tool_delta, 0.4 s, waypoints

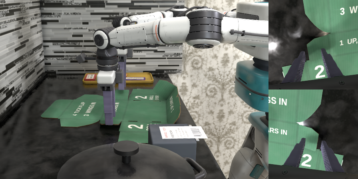R -51 374 1316, -1 100 -8, 8 8 99, 45. L -77 382 973, 2 100 9, 7 -9 99, 45. Base. Camera 1291, 0 28 96, 100 0 0

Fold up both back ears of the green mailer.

R500497515502501499500 L501502514499502500500
